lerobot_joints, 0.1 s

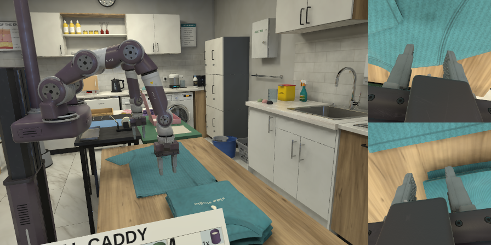R joints 12 53 13 97 1 16 -104, 447 -271 918, 0 0 -100, 100 1 0, 46. L joints 19 56 3 114 2 6 -111, 397 303 916, 1 0 -100, -100 0 -1, 46. Torso joints 844. Base. Camera 251 -1245 1346, 26 94 -22, 96 -28 -4
{"right_j1.pos": 12.3, "right_j2.pos": 53.3, "right_j3.pos": 13.4, "right_j4.pos": 97.3, "right_j5.pos": 1.0, "right_j6.pos": 16.0, "right_j7.pos": -104.0, "right_grip.pos": 49, "left_j1.pos": 18.9, "left_j2.pos": 56.3, "left_j3.pos": 3.3, "left_j4.pos": 113.9, "left_j5.pos": 2.3, "left_j6.pos": 5.9, "left_j7.pos": -110.8, "left_grip.pos": 49, "t1.pos": 843.5, "forward.pos": 0.0, "left.pos": 0.0, "turn_left.pos": 0.0}

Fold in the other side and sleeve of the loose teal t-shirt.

{"right_j1.pos": 11.6, "right_j2.pos": 52.3, "right_j3.pos": 16.0, "right_j4.pos": 100.7, "right_j5.pos": 1.5, "right_j6.pos": 11.3, "right_j7.pos": -103.9, "right_grip.pos": 49, "left_j1.pos": 20.1, "left_j2.pos": 55.0, "left_j3.pos": 7.5, "left_j4.pos": 118.6, "left_j5.pos": -1.3, "left_j6.pos": -1.3, "left_j7.pos": -108.5, "left_grip.pos": 49, "t1.pos": 843.5, "forward.pos": 0.0, "left.pos": -0.1, "turn_left.pos": 0.0}
